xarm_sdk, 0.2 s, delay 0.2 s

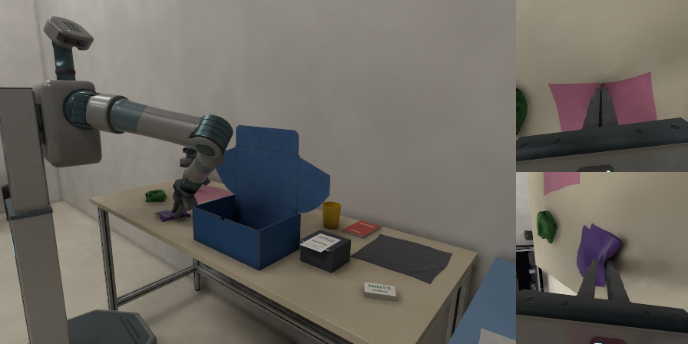R 384 -152 27, 0 67 -74, 0 -74 -67, 18. L 661 214 19, 0 -1 -100, 99 12 0, 2. Base. Camera -204 -1446 528, 61 76 -23, 78 -62 0
right.set_servo_cartesian([383.6, -152.5, 27.4, -137.7, -0.2, 0.2])
right.set_gripper_position(119)
left.set_servo_cartesian([661.0, 214.1, 18.6, -179.8, 0.3, 97.1])
left.set_gripper_position(12)
base.move(0.0, 0.0, 0.0)

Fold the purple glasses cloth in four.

right.set_servo_cartesian([383.5, -160.4, 31.1, -137.7, -0.3, 0.1])
left.set_servo_cartesian([660.9, 214.2, 18.7, -179.8, 0.4, 97.1])
left.set_gripper_position(0)
